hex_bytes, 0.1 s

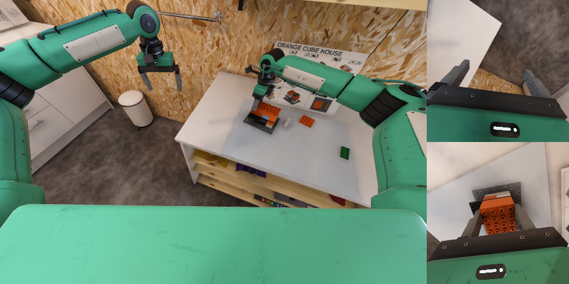R 220 476 558, 0 100 0, 55 0 83, 63. L -192 338 497, 0 100 0, -100 0 1, 110. Base. Camera 574, 0 82 57, 100 0 0

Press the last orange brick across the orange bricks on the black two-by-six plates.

8008008097F78107FB857800800800800800800000800800800
